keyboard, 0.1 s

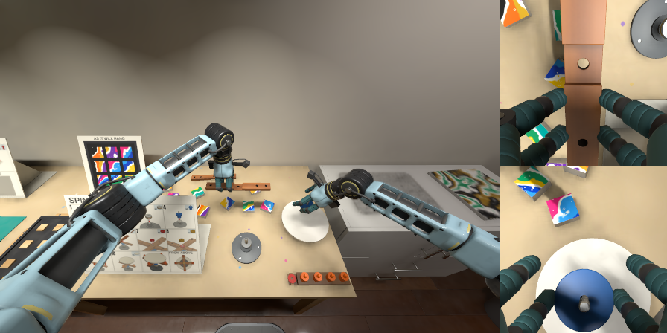R 213 541 381, -35 87 35, 70 0 71, 72, tips 19 -44 131, 19 44 131, -19 34 135, -19 -33 135. L -92 495 421, -1 100 0, -1 0 -100, 23, tips 19 19 130, 19 -20 130, -19 -20 130, -19 19 130. Base. Head 0 43. Camera 697, 0 68 73, 100 0 0

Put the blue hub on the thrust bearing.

R> a11 f1 s5 x1 L> x15
